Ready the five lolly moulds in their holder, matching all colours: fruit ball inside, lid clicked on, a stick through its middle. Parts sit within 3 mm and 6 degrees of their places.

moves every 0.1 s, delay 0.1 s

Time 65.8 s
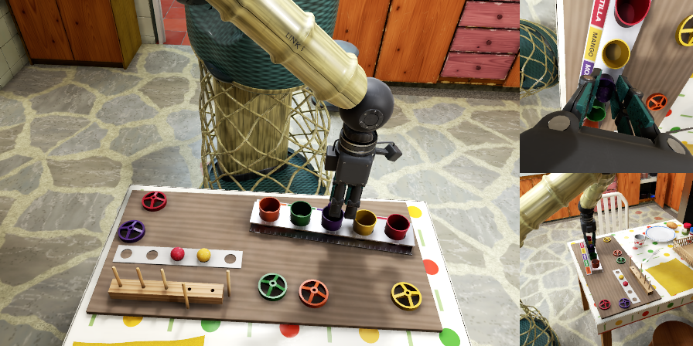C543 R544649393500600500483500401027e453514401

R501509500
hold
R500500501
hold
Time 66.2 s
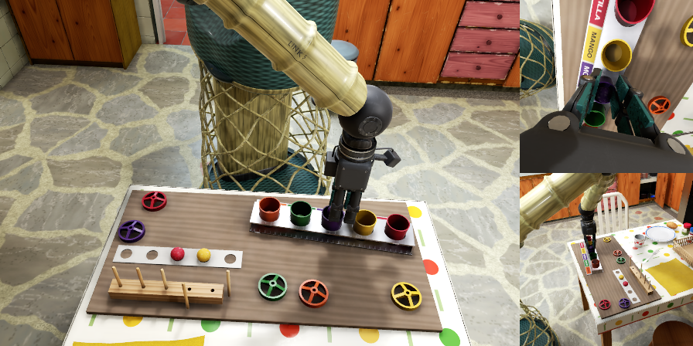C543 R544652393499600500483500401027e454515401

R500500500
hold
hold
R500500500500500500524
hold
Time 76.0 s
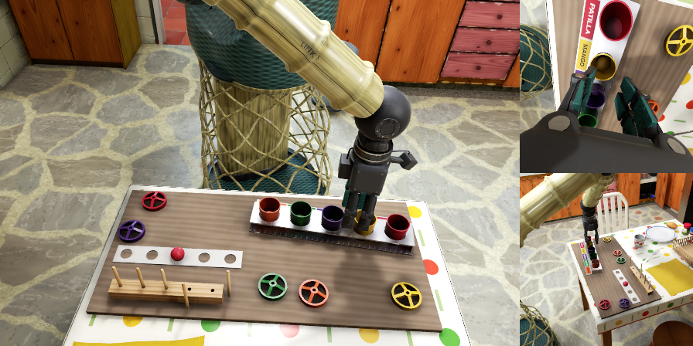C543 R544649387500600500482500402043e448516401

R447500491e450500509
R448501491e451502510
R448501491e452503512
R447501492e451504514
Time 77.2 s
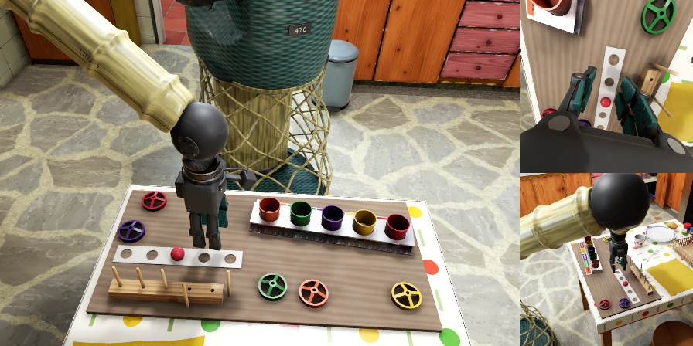C543 R474653377501600500483500402043e385527425

R477512495e486511507
R491510498e497505500
R498506500e503501497
R500502500e502500498
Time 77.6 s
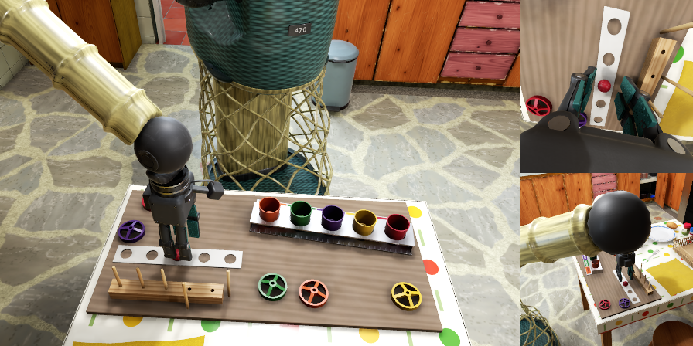C543 R465658376501600500483500402043e381531427

Re501500499
hold
hold
hold
hold
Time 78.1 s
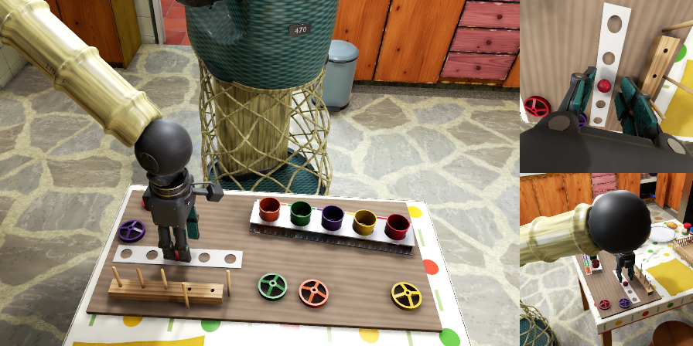C543 R465658376500600500483500402043e381531427

hold
R501506500
R501512500
R501515500
R501513500
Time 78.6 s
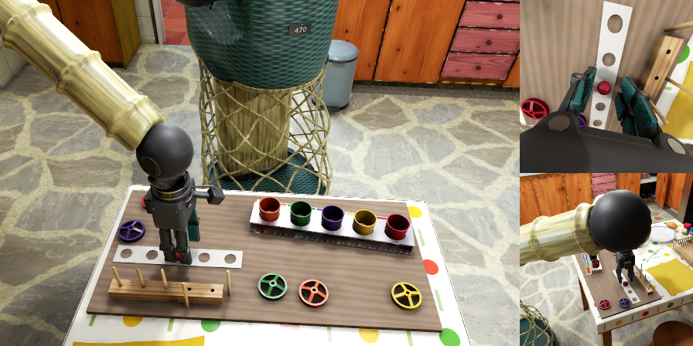C543 R465662376500600500483500401043e383531424

R500509501e502506496
R500504501e499505499
hold
hold
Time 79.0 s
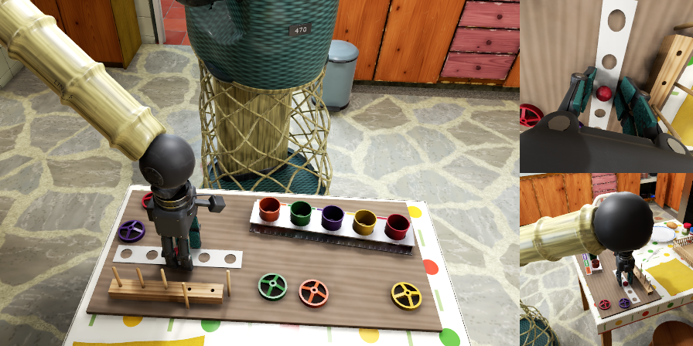C543 R465665376500600500483500402043e383533423

R501500500500500500483
hold
hold
hold
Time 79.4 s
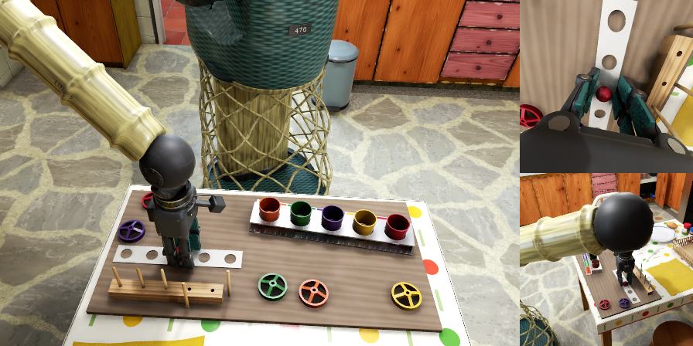C543 R466665376500600500483500402027e383533423

hold
hold
R504493501
R511487502
R525484503
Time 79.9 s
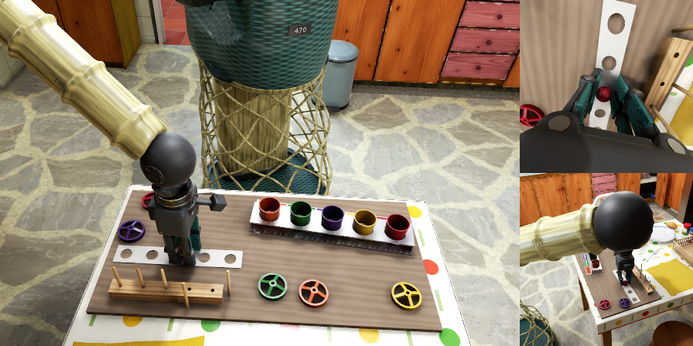C543 R468663376500600500483500402026e385531423

R539485505e529486484
R548486506e537486480
R550488507e541486480
R550489507e542487481
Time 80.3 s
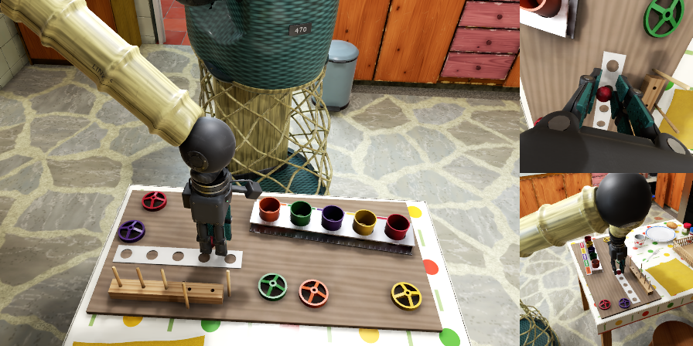C543 R487657378500600500483500402026e400524415

R550490506e543490482
R551491506e543491483
R550492506e543492485
R550491506e543493487
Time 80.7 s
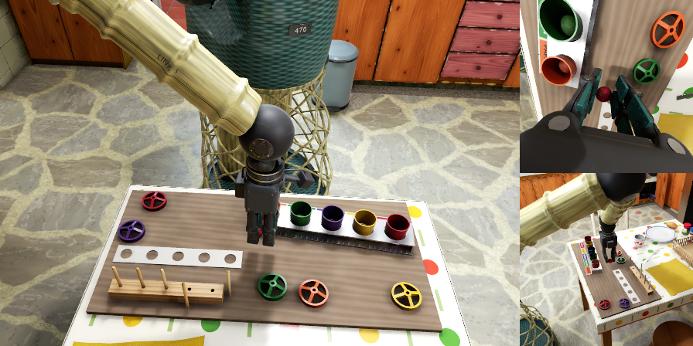C543 R509653380499600500483500402026e420519407

R550491506500500500500e543496488
R550491506
R550492506
R550492506e541497493
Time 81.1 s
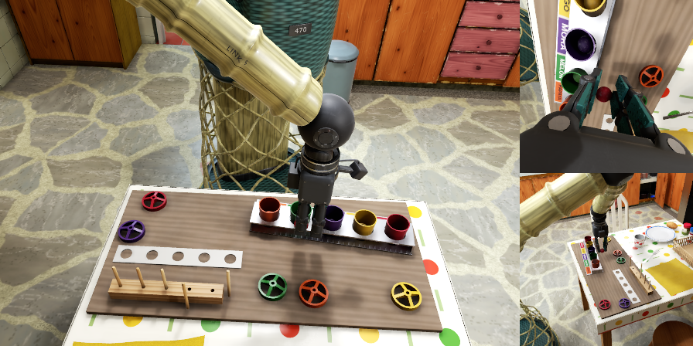C543 R532649382499600500483500402026e440516402

R550492506e539500494
R549493507e541500495
R550493506e542500496
R550495506e542503497
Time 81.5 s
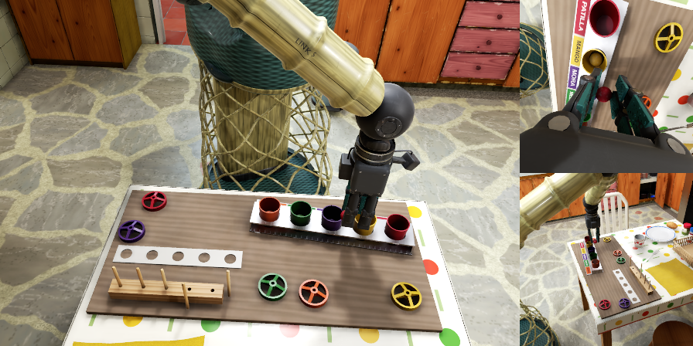C543 R554646385499600500483499402026e459516400

R549497506
R544501505
R535506505
R521509503e518511496
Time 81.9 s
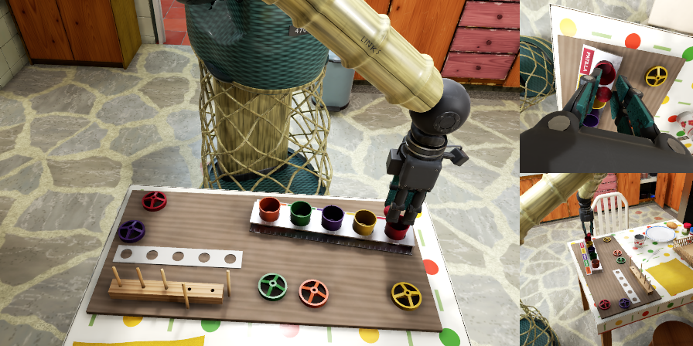C543 R573646387499600500483499402026e477518399

R508509501e506509496
R500507499e502505498
Re500500500
R500500500501500500500
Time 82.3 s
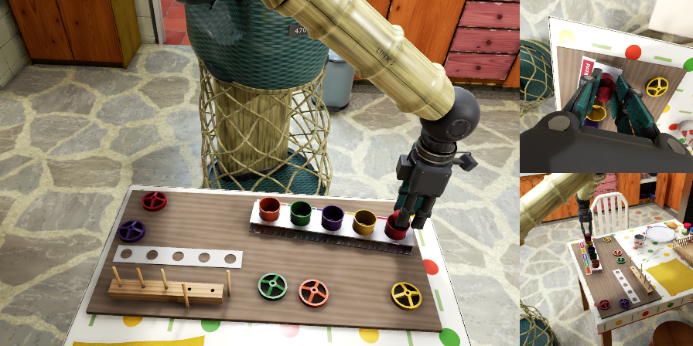C543 R575649387499600500483499402026e479521398

hold
R500500500500500500500
hold
R500500501
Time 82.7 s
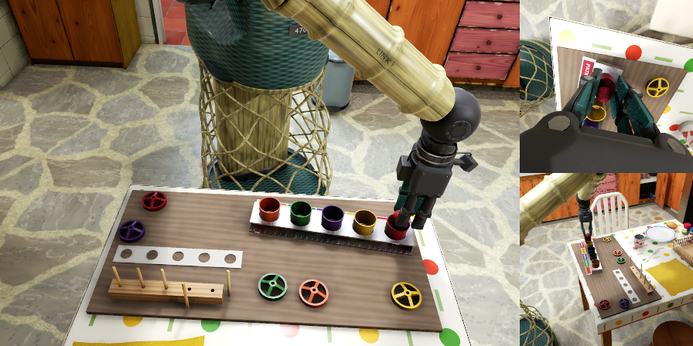C543 R575649387499600500483500401026e479521398

hold
hold
hold
R500505500
R500510500
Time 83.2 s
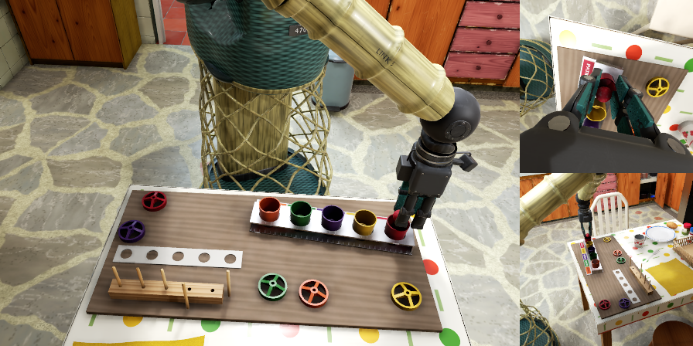C543 R575649387499600500483500401026e479521398

R501508500
R501503500
hold
hold
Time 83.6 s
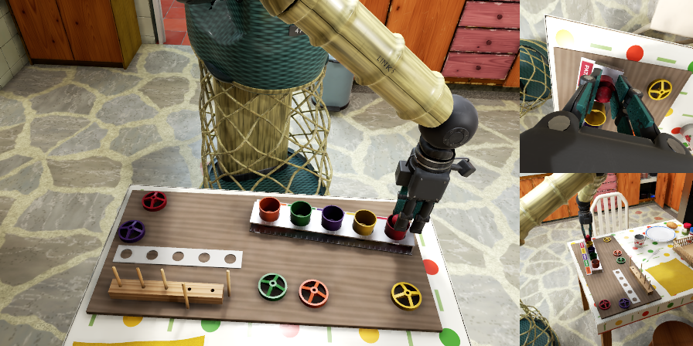C543 R575652387499600500483500402026e480523397

R500500500500500500524
hold
hold
hold
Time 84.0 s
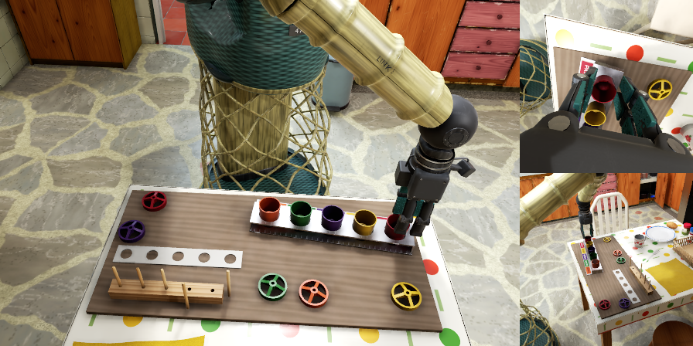C543 R575652387499600500483500402050e480523397

hold
R500500501
hold
hold
R501499500
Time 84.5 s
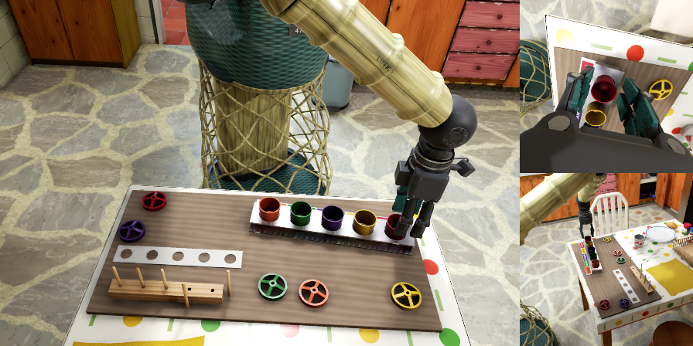C543 R575652387499600500483500402051e480523397

R504495499
R509491499
R520488497
R529487496e517504501
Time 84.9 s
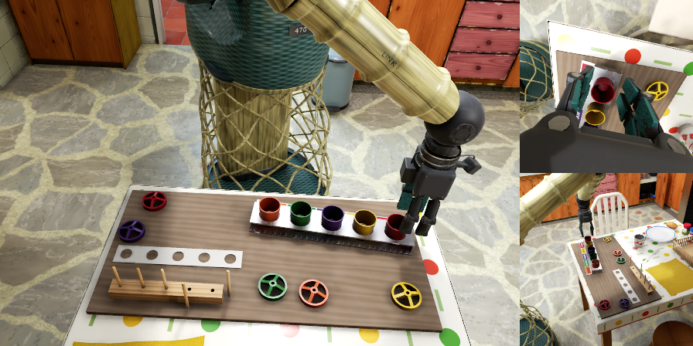C543 R580649386499600500483500401051e483522398

R530490496
R525496496500500499500
R515501497
R506505499
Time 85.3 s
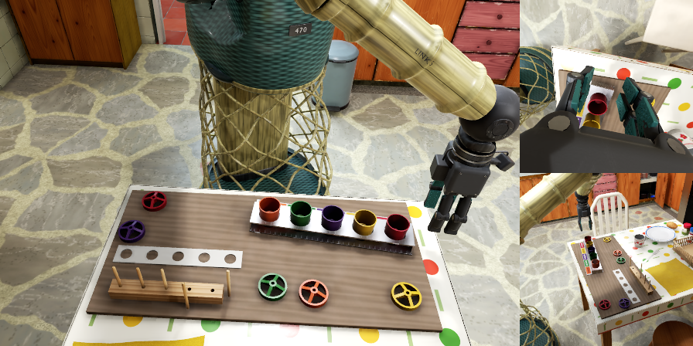C543 R590647384500600500483500402051e489524398

R501504500
hold
hold
R500501500
R500501500
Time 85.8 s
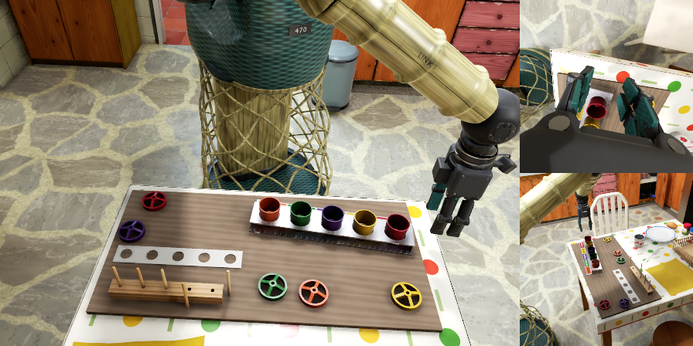C543 R591648384500600500483500402051e491525398

hold
hold
R494496498500500500519
R486494493
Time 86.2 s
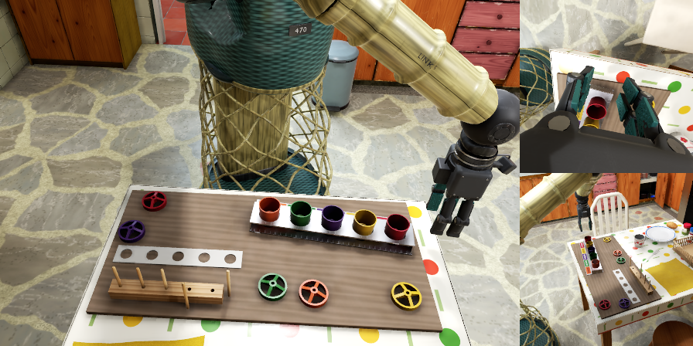C543 R591648384500600500483500401051e490525398

R474496486e474497496
R463500481e466500494
R457504478e462501494
R456506477e462502495
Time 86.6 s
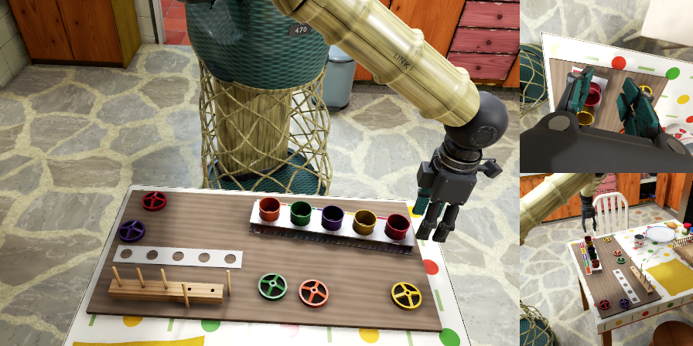C543 R577647377500600500483500402055e476524396

R456507477e463503496
R456509478e464505497
R457509477e464506497
R457510477e465507498
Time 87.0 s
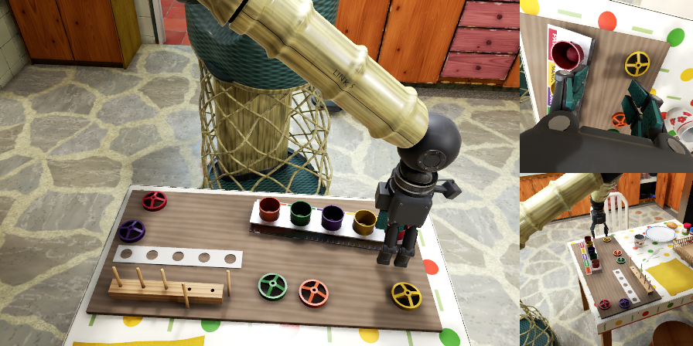C543 R557651368500600500483500401070e459526395

R457511478e466507499
R457512479e467508500
R462511481e472508500
R469512484e478508500
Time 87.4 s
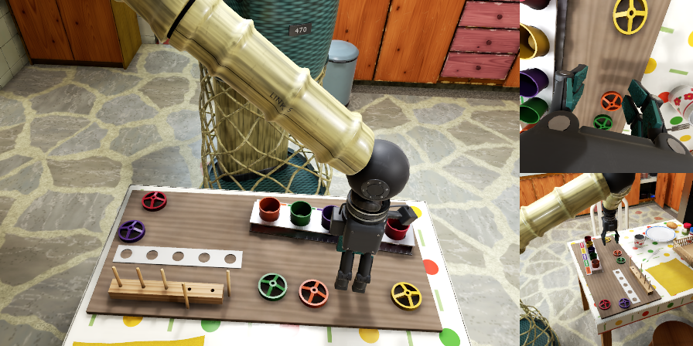C543 R538656358500600501483501402070e445530395

R482510490e488505500
R492509496e497504499
R498505499e500502499
R500502500499500500500e500500500
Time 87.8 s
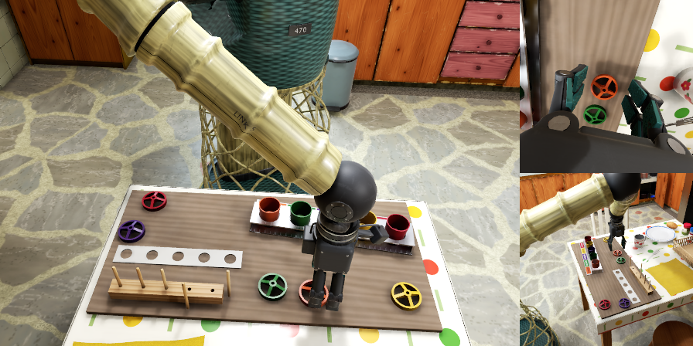C543 R531660355500600501483501401070e442532394

R500500500
hold
hold
hold
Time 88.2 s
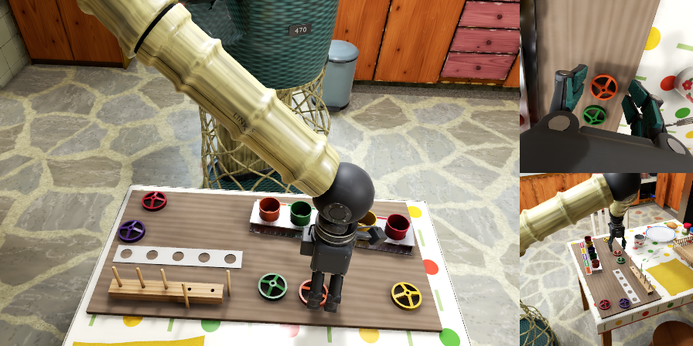C543 R531660355500600500483500401070e442532394

hold
R500505501
R501511501
R501513500
R500512500
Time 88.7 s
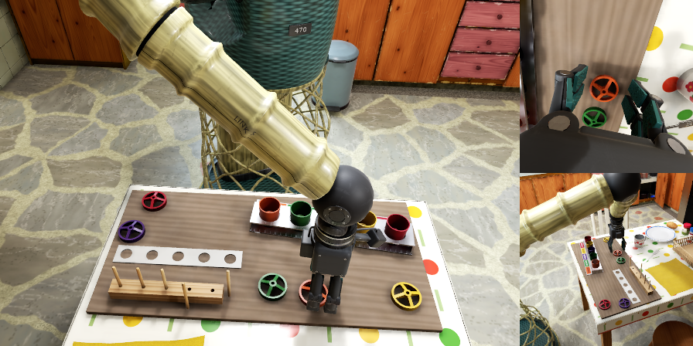C543 R531664355500600500483500401070e443534394

R500508500
R500504500
hold
hold
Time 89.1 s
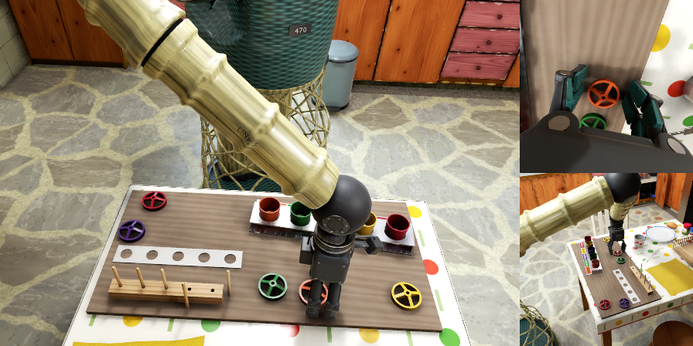C543 R531667355500600500483500401070e444535393

R501499500500500500481
hold
R500500501
hold
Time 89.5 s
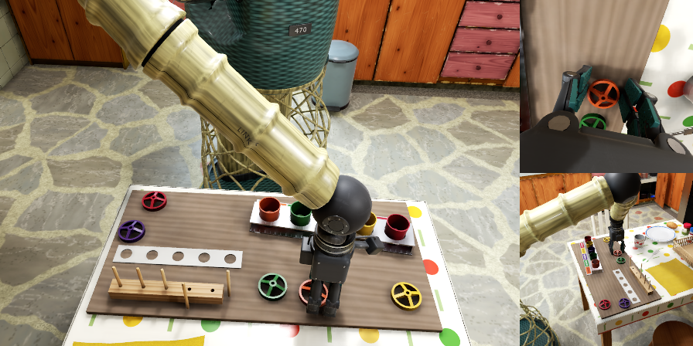C543 R531667355500600500483500401052e444535393

hold
R500500500500500500497
hold
hold
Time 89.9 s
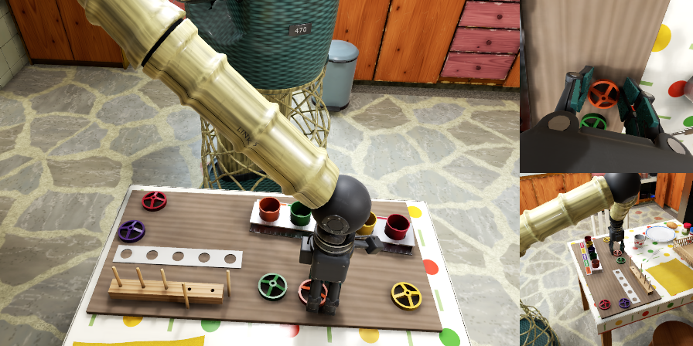C543 R531667355500600500483500401052e444535393

R500493501e496499501
R499484504e492493504
R494474514e486483509
R489470525e480477513
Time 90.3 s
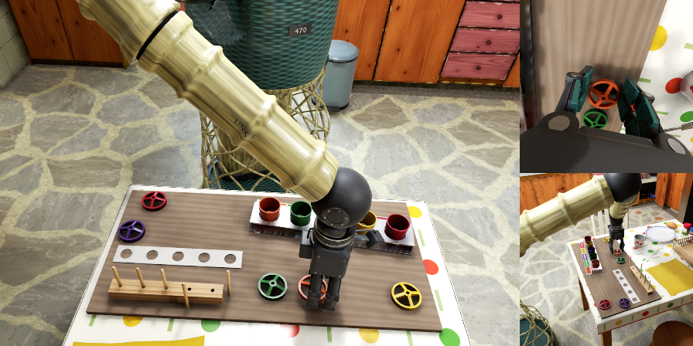C543 R530660358500600500483500401052e440531395

R484473534e476476516
R481480541e477479516
R479485544e476481516
R479488545e477483516
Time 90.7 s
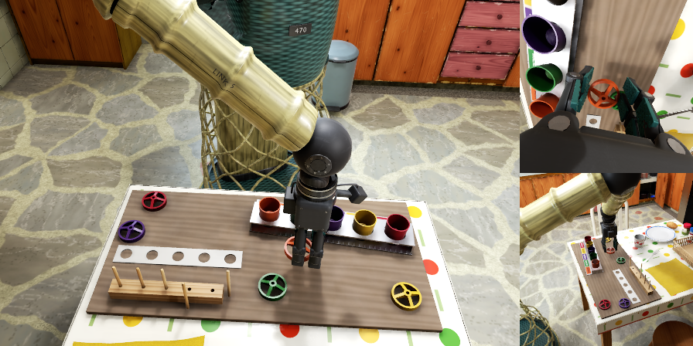C543 R522651374501600499483499401052e430521403

R479491545e478485516
R479493544e479488515
R482496539e483491512
R485500532e488494508
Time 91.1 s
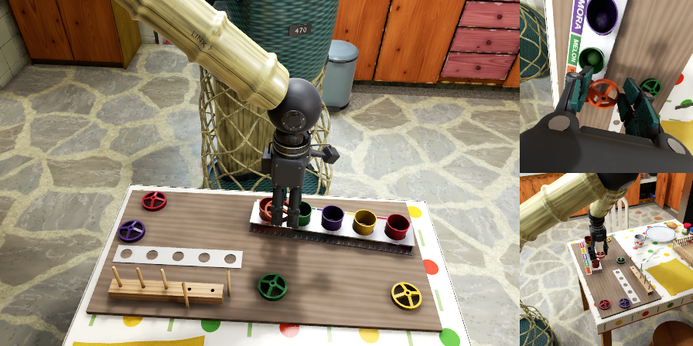C543 R514648391501600499483499401052e422516408

R491505519e495499503
R497507508e501503498
R500506502e502503497
Re502501499
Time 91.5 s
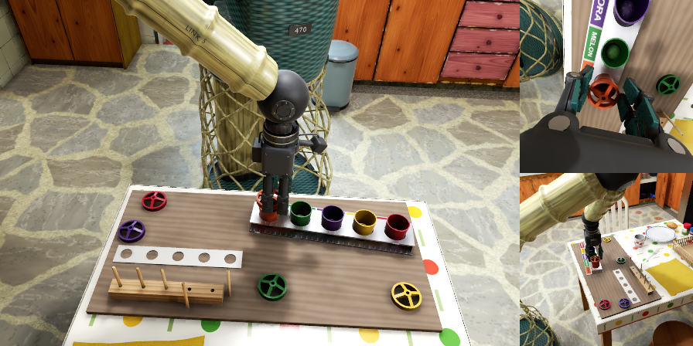C543 R511650398500600500483500401052e419515410

hold
hold
hold
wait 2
R500503500500500500490
